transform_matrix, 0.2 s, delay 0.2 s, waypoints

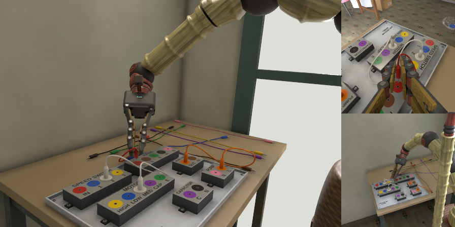R 570 340 88, -57 55 -61, 69 72 0, 9. Camera 107 736 316, 65 -73 -22, -74 -67 6
matrix: -0.438 0.692 -0.574 0.570 0.423 0.722 0.548 0.340 0.793 -0.002 -0.609 0.088; gripper: 0.009

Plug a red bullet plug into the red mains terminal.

matrix: -0.437 0.692 -0.574 0.573 0.423 0.722 0.548 0.335 0.794 -0.003 -0.608 0.070; gripper: 0.000
